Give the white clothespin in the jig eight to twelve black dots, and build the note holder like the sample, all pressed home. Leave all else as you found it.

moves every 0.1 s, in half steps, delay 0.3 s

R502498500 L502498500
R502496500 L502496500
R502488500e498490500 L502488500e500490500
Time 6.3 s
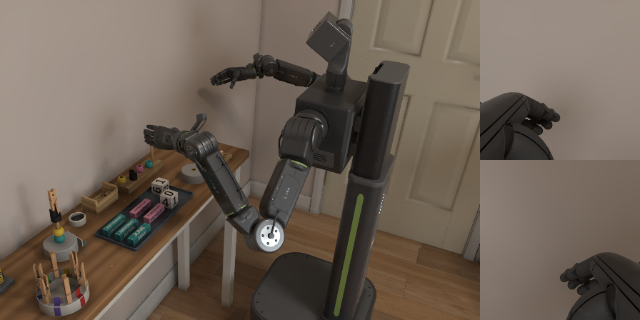C530 R488667694442540429423498563080t513490603i518589604m503590605r489590602l476588586e601675724 L450659567485537592598517509081t513510603i518411604m503411605r489410602l476412586e525703505

R502478500e500480500 L502478500e500478500
R502466500e500466500 L502466500e502466500
R502456500e500458500 L502456500e500456500
R502444500e498450500 L502444500e496448499
R502436498e496446501 L502436500e494442497
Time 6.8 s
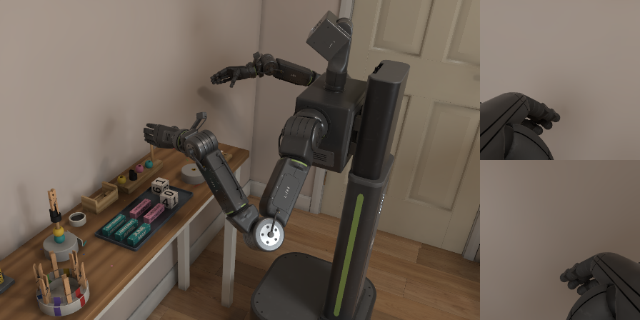C530 R488665694442540429423498563080t513490603i518589604m503590605r489590602l476588586e601674724 L450657567485537592598517509081t513510603i518411604m503411605r489410602l476412586e525702505

R502438498e496446501 L502438498e494442499
R502442498e498448500 L502442498e498446500
R502444500e498448500 L502444500e498446500
R502448500e500448500 L502446500e500448500
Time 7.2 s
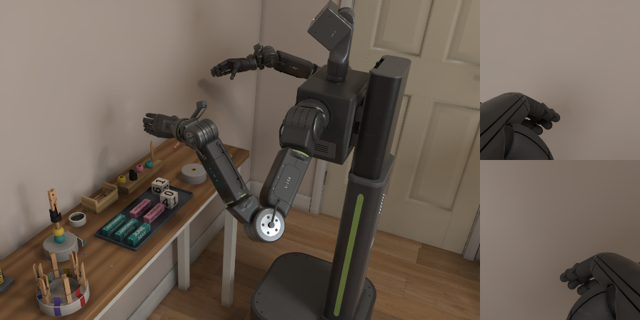C530 R488656694442540430423498563080t513490603i518589604m503590605r489590602l476588586e601665724 L450648567485537592598517509081t513510603i518411604m503411605r489410602l476412586e524693505

R502448500e500448500 L502446500e500448500
R502446500e500448500 L504446499e500448500
R502448500e500448500 L504448499e502448500
R502446500e500448500 L502448500e500448500
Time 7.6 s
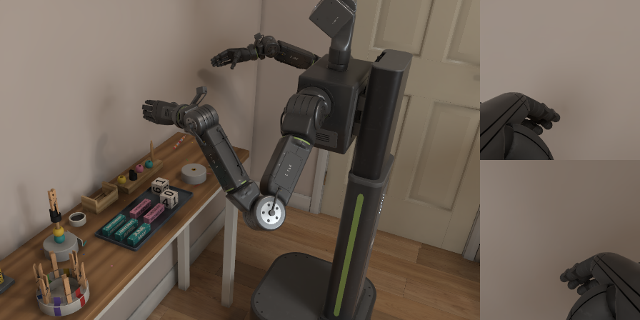C530 R488647694442540429423498563080t513490603i518589604m503590605r489590602l476588586e601656724 L450640567485537592598517509081t513510603i518411604m503411605r489410602l476412586e524683504

R502446500e500448500 L502446500e500448500
R502444500e498448500 L502444500e498446500
R502446500e500448500 L502444500e500446500
R504446499e500448500 L502446498e500446500
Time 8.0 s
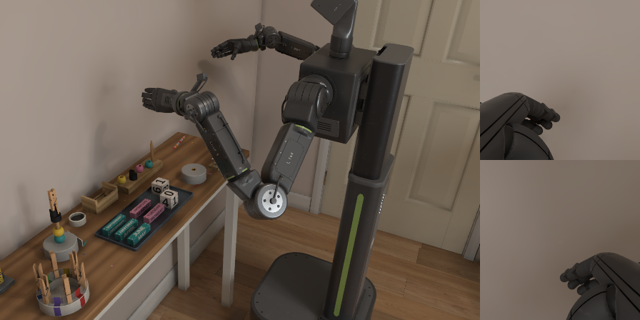C530 R488637694442540429423498563080t513490603i518589604m503590605r489590602l476588586e601647724 L450629567485537592598517509081t513510603i518411604m503411605r489410602l476412586e524674504

R504448499e500448500 L502448498e502448500
R502446500e500448500 L502448500e500448500
R502446500e498448500 L502448500e500448500
R502446500e498450500 L502446500e498448500
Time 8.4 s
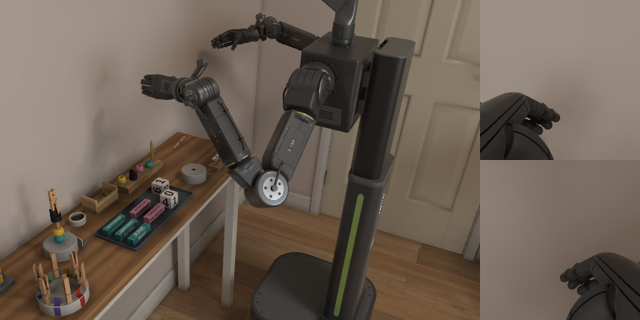C530 R488628694442540429423498563080t513490603i518589604m503590605r489590602l476588586e601637724 L450620567485537592598517509081t513510603i518411604m503411605r489410602l476412586e524665504

R502448498e498450500 L504448499e500450500
R502450498e498452500 L504448499e500450500
R502454500e500452500 L504454499e502452502
R504462499e504454497 L502462500e506458503
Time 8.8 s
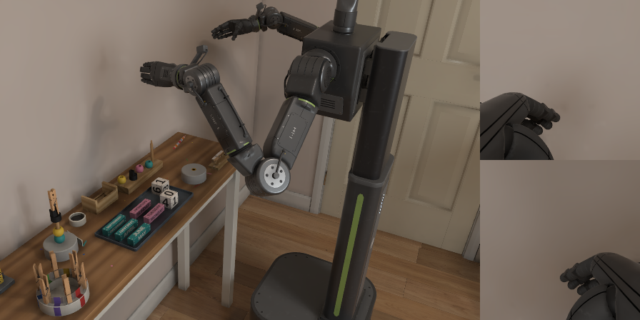C530 R488618694442540429423498563080t513490603i518589604m503590605r489590602l476588586e601628724 L450611567485537592598517509081t513510603i518411604m503411605r489410602l476412586e524656504

R504474499e504466497 L502474500e506470503
L502486500
R502494500
hold
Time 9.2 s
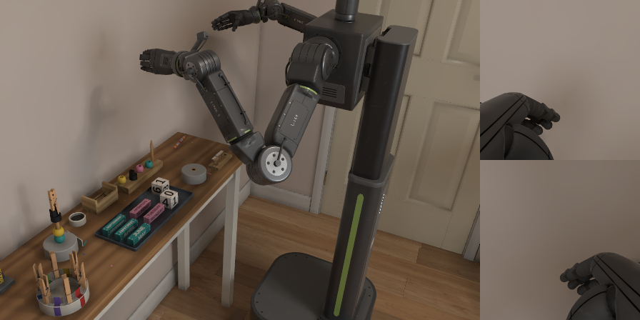C530 R488611694442540429423498563080t513490603i518589604m503590605r489590602l476588586e601620724 L450603567485537592598517509081t513510603i518411604m503411605r489410602l476412586e525647505

hold
hold
hold
B500502503
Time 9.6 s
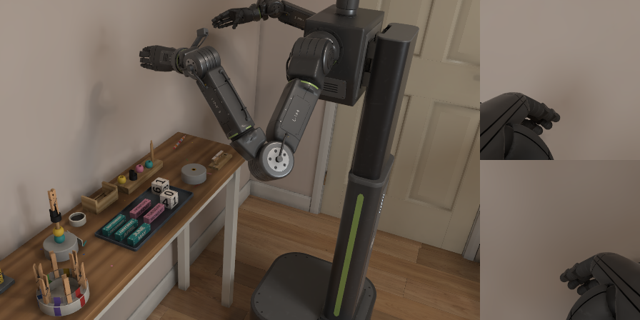C530 R488609694442540429423498563080t513490603i518589604m503590605r489590602l476588586e602618724 L450602567485537592598517509081t513510603i518411604m503411605r489410602l476412586e525646505

B501507510
B503515522
B505524534
B505532544
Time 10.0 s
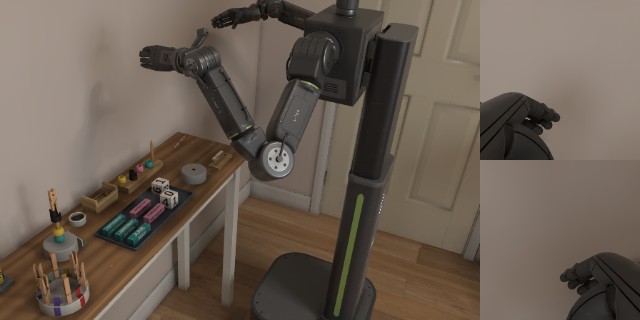C530 R487609693442540429422498563080t513490603i518589604m503590605r489590602l476588586e601618724 L450601566484537591598517510081t513510603i518411604m503411605r489410602l476412586e525646504

L496502488 B506539554
B507545562
B507550569
B507554574
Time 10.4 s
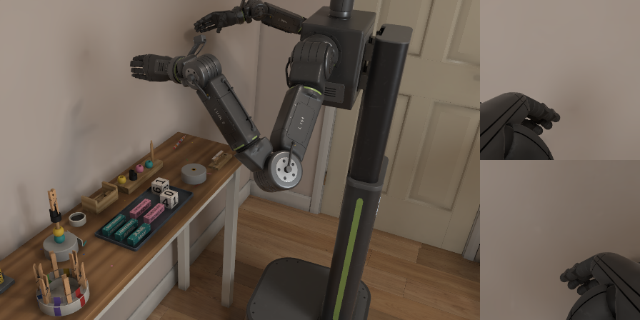C530 R470609672450540423416498554080t513490603i518589604m503590605r489590602l476588586e583618716 L448601542475537589596517520081t513510603i518411604m503411605r489410602l476412586e528646491

B507556578
B507557580
B507557580
B507556578
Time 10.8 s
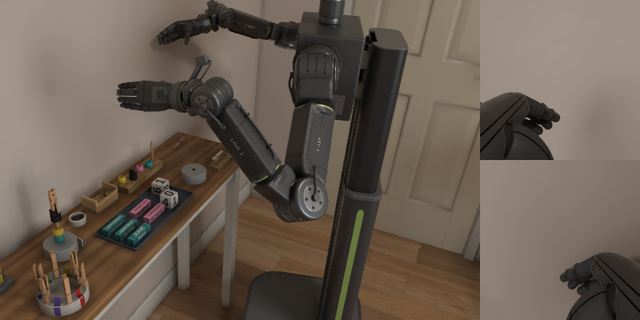C530 R446609627467540414406498535080t513490603i518589604m503590605r489590602l476588586e549617695 L450601495457537582590517540081t513510603i518411604m503411605r489410602l476412586e539646463

B507553574
B507549568
B506544562
B505538554
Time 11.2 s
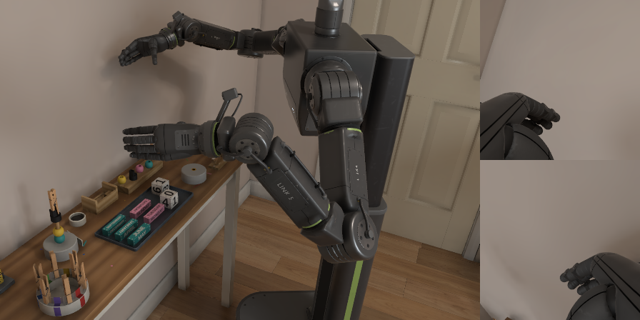C530 R430609571488540409401498512080t513490603i518589604m503590605r489590602l476588586e514617662 L466601443439537570578517560081t513510603i518411604m503411605r489410602l476412586e560646434

B505531544
B504524533
B503516522
B501507510
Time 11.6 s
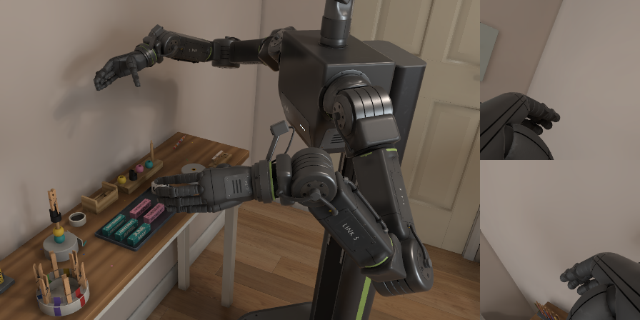C530 R427609527504540409400498495080t513490603i518589604m503590605r489590602l476588586e493617630 L485602408427537558567517573081t513510603i518411604m503411605r489410602l476412586e580646415

hold
hold
hold
hold
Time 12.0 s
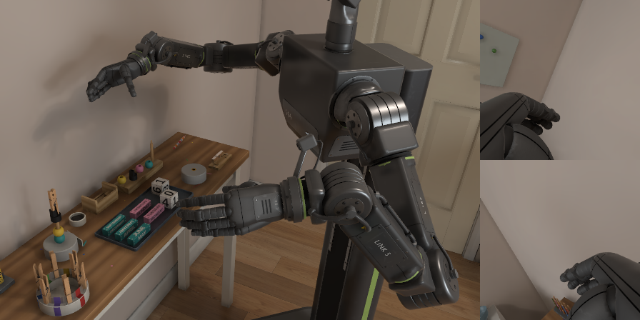C530 R428609514509540409401498489080t513490603i518589604m503590605r489590602l476588586e487617617 L492602398424537554562517576081t513510603i518411604m503411605r489410602l476412586e589645408

hold
hold
hold
hold
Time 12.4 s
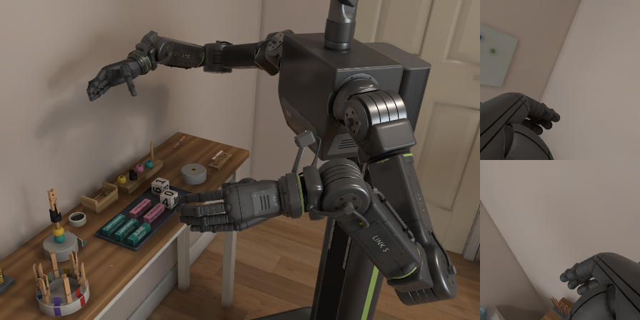C530 R428609515509540409401498489080t513490603i518589604m503590605r489590602l476588586e487618617 L492601399424537554563517576081t513510603i518411604m503411605r489410602l476412586e588645409

hold
hold
R502498500
hold
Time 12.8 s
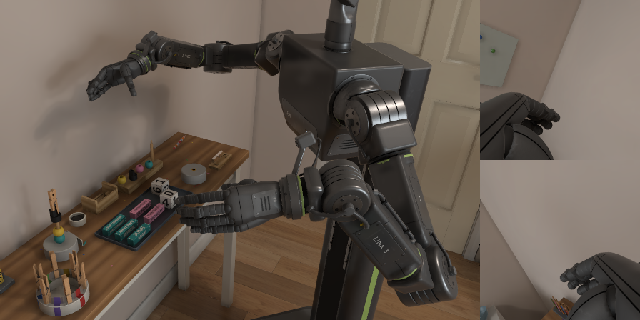C530 R428609515509540409401498489080t513490603i518589604m503590605r489590602l476588586e487618617 L492601399424537554563517576081t513510603i518411604m503411605r489410602l476412586e589645409

hold
Ri499500500m500489500r500496501
Ri497500500m500467492r500476499l501487505
Ri496500500m501453473r501450481l504461502
R502500502i496500500m502462461r502451459l506447481
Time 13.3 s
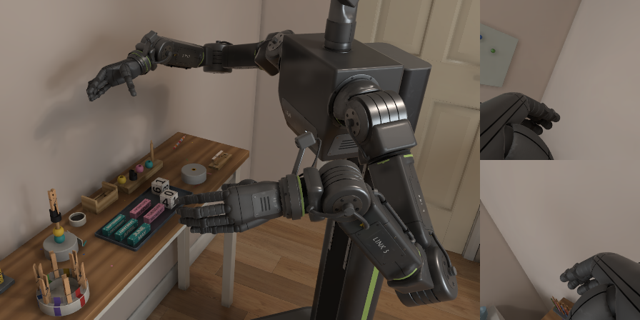C530 R428609515509540409401498489080t513490603i518589604m503590605r489590602l476588586e487618617 L492601399424537554563517576081t513510603i518411604m503411605r489410602l476412586e589645409

Rm502482467r502473457l504462461
Rl502485465
Rl500500482
Rl501500497
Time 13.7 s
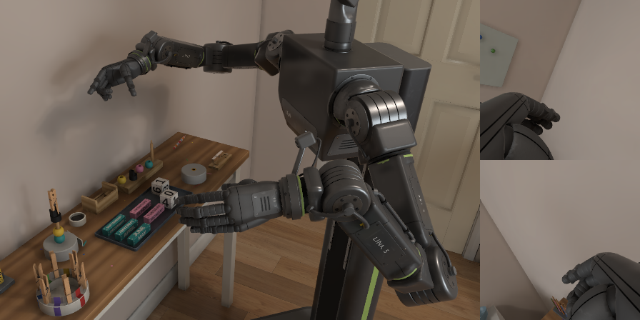C530 R428609515509540409401498489063t513490603i514589604m504541580r490540583l480547586e487618617 L492601399424537554562517576081t513510603i518411604m503411605r489410602l476412586e589645409

Rr500500499l501500498
R506498499495500495500
R512498496483500482500
R519500491469498466500e510524499
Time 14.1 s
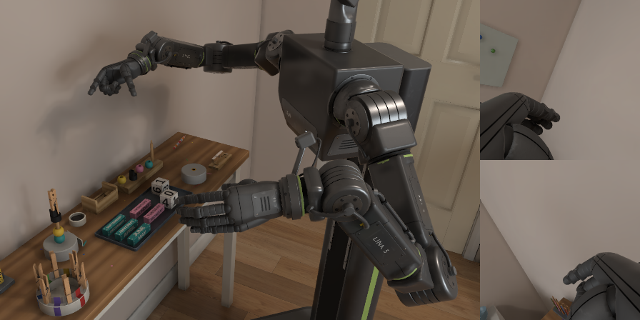C530 R428609515509540409401498489061t513489603i513589604m506537563r491534557l482532552e487618617 L492601399424537554562517576081t513510603i518411604m503411605r489410602l476412586e589645409

R525500490452498448500e516538496
R525496494437500428500e524548497
R523494505423504410500e536556499
R513494522410506393500e547562502
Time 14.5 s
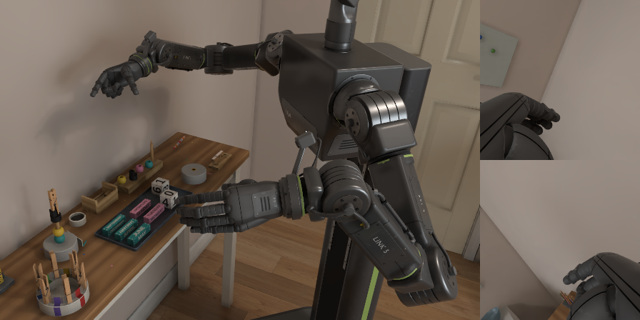C530 R429609514512531406401506489061t513489603i513589604m506537563r491534556l482532550e487619617 L492601399424537554563517576081t513510603i518411604m503411605r489410602l476412586e589645409

R498498547400510381500e561566506
R480510573391516368500e576568508
R464528604383522359500
R454554634377528356500
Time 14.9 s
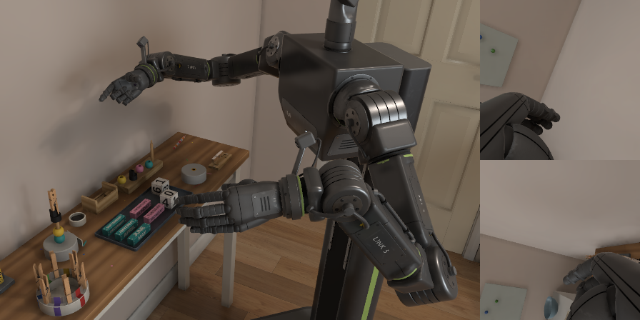C530 R433606515511472405418552475061t513489603i513589604m506537563r491534556l482532550e493628617 L492601399424537554563517576081t513510603i518411604m503411605r489410602l476412586e589645409

R452584662373534356500
R460612687371542359500
R476636703372550366500
R501650710376556376500
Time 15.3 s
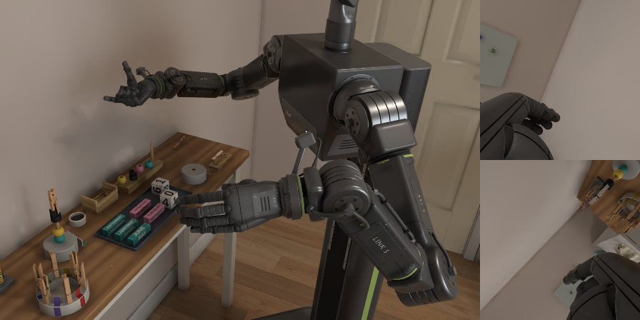C530 R425610535454428447467569435061t513489603i513589604m506537563r491534556l482532550e508639619 L492601399424537554563517576081t513510603i518411604m503411605r489410602l476412586e588645409

R529654708382562391500
R554646696392566406500
R572630680404568421500
R583608656418566433500
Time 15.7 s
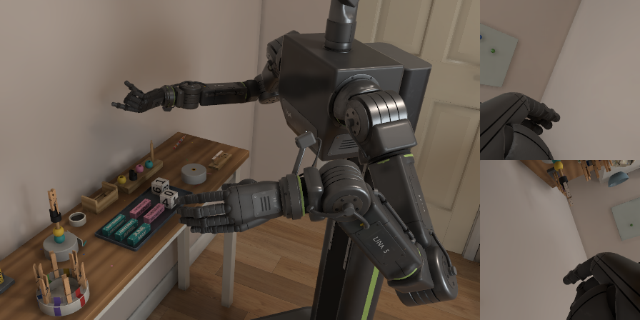C530 R421635572405472513481521404061t513489603i513589604m506537563r491534556l482532550e530642622 L492601399424537554563517576081t513510603i518411604m503411605r489410602l476412586e588645409

R581586630434560447500e575456514
R573564603450550461500e558458512
R557544575464538473500e542468508
R537524545479524483500
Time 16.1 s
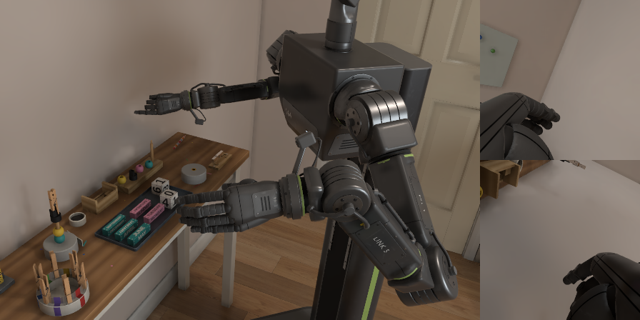C530 R434659603419534547445484418061t513489603i513589604m506537563r491534556l482532550e550637624 L492601399424537554563517576081t513510603i518411604m503411605r489410602l476412586e588645408

R517510520491512491500
hold
R500500502500502500500
hold
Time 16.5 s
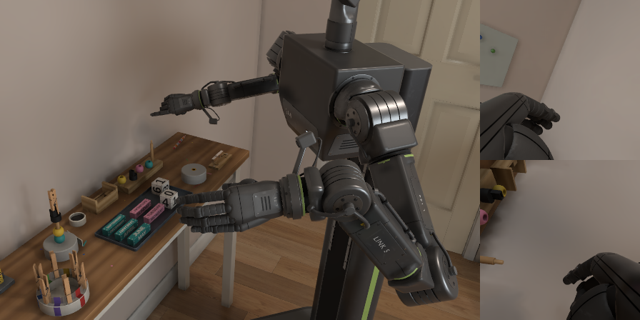C530 R444667616437557553427478436061t513489603i513589604m506537563r491534556l482532550e558631626 L492601399424537554563517576081t513510603i518411604m503411605r489410602l476412586e588645408

hold
R503508508495506497500t500503501i500493502
R502518516489514493500t500508501i500488495
R504530526481524491500t500510498i500485490
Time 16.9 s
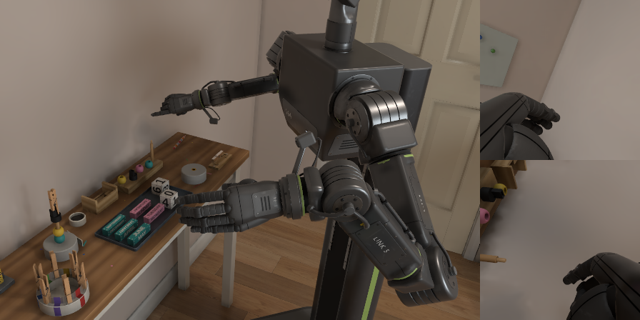C530 R444668616438558553426478437061t513489603i513589604m506537563r491534556l482532550e558630626 L492601399424537554562517576081t513510603i518411604m503411605r489410602l476412586e588645408

R502536532476530487500t500511492i500488486
R503540536474532486500t500511487i501490491
R503542538473532484500t500510489i501490497
R503542538473534484500t500512493i501490499
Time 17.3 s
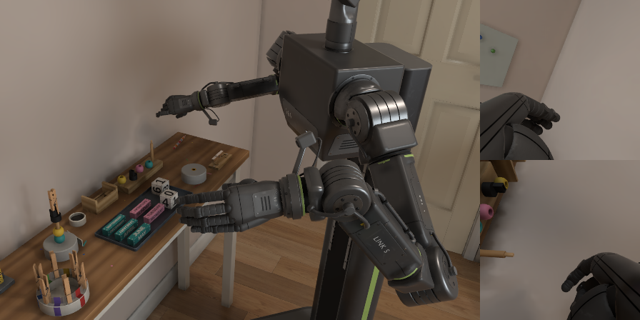C530 R444670618444562554421477444046t513497604i513575600m506537563r491534556l482532550e558632626 L492601399424537554562517576081t513510603i518411604m503411605r489410602l476412586e588645408

R504542540473534484500t501511497i501495500
R504542540473534484500t501511499i500495500
R504542540473534484500t500503499i500497499r500500499
R504542540472534486500t500508497i502488495m500500498r500500498l500500498
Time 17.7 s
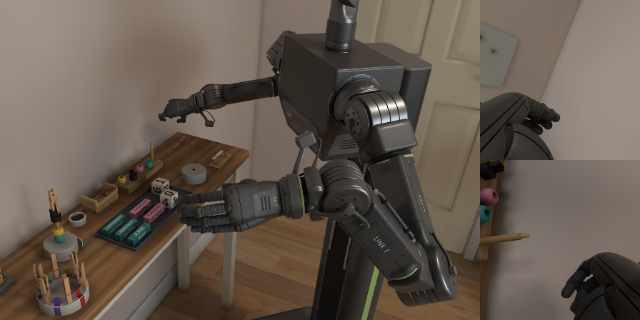C530 R446679625462577552408477467022t513513591i514560591m506537563r491534556l482532550e555634625 L492601399424537554562517576081t513510603i518411604m503411605r489410602l476412586e588645408

R504544540472534486500t500498500i500498500m499500500r501500500l500501500
R506544540473534484500t501501501r500500501
R504542540473534484500t501502500i500498500r500500501l500501500
R504542542473534484500t501513495i502488494m500500498r500500498l500500498
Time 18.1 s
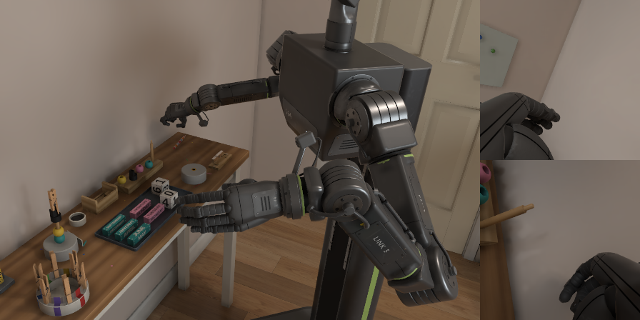C530 R447687632480588544402482490009t514523589i515552589m506537561r491534555l482532549e551636625 L492601399424537554563517576081t513510603i518411604m503411605r489410602l476412586e588645408

R504544542474532486500t500501500i500501500m501500500r500501500l500499500
R503550536478528487500t500497502i499506503r500500501
R504556530482524488500r500500501l500500501
R503552518489516493500
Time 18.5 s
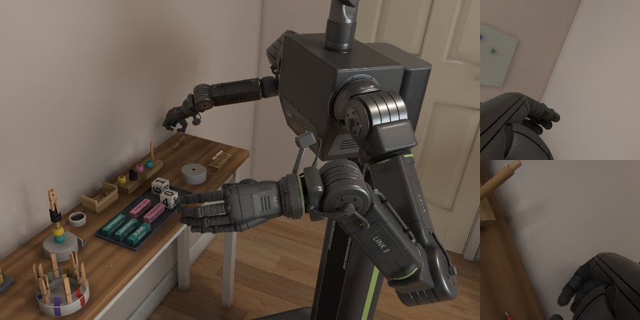C530 R448695639496595531401492513001t515528588i516547588m505537561r492534554l482533549e546637625 L492601399424537554563517576081t513510603i518411604m503411605r489410602l476412586e588645408

R503540508
R502522502
hold
hold
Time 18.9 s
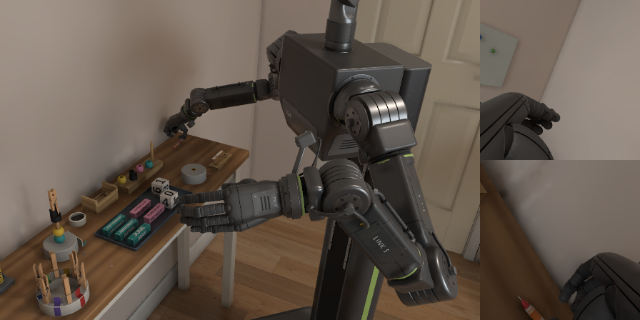C530 R449705643505598520403500526010t515523591i515555592m506537562r492534556l482533550e541639624 L492601399424537554563517576081t513510603i518411604m503411605r489410602l476412586e588645408

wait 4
R502496500
hold
hold
hold
